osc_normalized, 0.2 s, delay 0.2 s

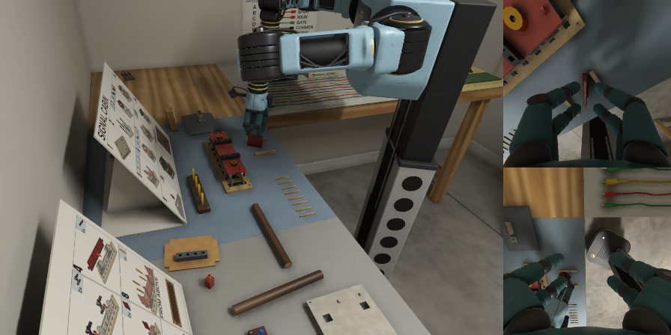R 364 -178 189, 0 0 -100, -89 -46 0, 57, tips 19 -37 119, 19 36 119, -19 36 119, -19 -36 119. L 374 5 58, 0 1 -100, -16 -99 -1, 18, tips 18 17 131, 19 -17 131, -19 -17 131, -19 17 131. Base. Camera 282 959 588, 8 -81 -58, -99 -13 4

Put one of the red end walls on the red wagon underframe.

[0.000, 0.000, 0.000, 0.000, 0.000, 0.000, -0.01, 0.000, 0.000, 0.000, 0.000, 0.000, 0.000, 0.000, 0.000, 0.000, 0.000, 0.000, 0.000, -0.006, 0.014, -0.076, 0.000, 0.000, 0.000, 0.66, 0.000, 0.000, 0.000, 0.000, 0.000, 0.000, 0.000, 0.000, 0.000, 0.000, 0.000, 0.000, 0.000, 0.000, 0.000]
